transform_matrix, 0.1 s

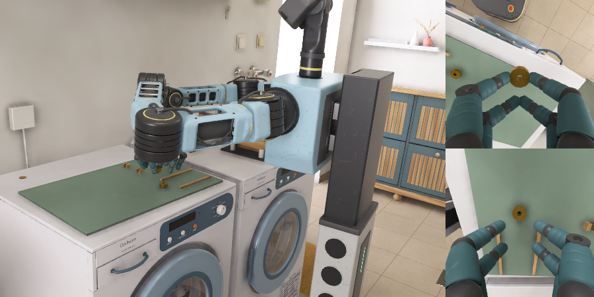R 463 85 929, -1 0 -100, 99 -12 -1, 37, tips 18 -27 131, 19 26 131, -19 26 131, -19 -26 131. L 381 269 998, 0 1 -100, -29 96 1, 20, tips 18 18 130, 19 -18 130, -19 -6 126, -19 6 126. Base. Camera -345 1144 1420, 47 -83 -30, -86 -51 6
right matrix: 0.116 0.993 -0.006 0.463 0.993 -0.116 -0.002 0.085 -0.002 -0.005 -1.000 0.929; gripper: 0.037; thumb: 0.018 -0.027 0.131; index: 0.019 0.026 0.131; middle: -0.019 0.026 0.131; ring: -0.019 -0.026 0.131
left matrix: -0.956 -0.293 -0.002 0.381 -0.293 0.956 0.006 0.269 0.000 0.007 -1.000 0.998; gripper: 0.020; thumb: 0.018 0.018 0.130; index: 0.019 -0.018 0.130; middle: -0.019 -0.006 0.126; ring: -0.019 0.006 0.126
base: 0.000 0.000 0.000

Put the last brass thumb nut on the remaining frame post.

right matrix: 0.116 0.993 -0.005 0.462 0.993 -0.116 -0.001 0.085 -0.002 -0.005 -1.000 0.927
left matrix: -0.956 -0.293 -0.002 0.381 -0.293 0.956 0.006 0.270 0.000 0.006 -1.000 0.999; gripper: 0.005; thumb: 0.018 0.003 0.125; index: 0.019 0.003 0.121; middle: -0.019 0.002 0.123; ring: -0.019 -0.002 0.123
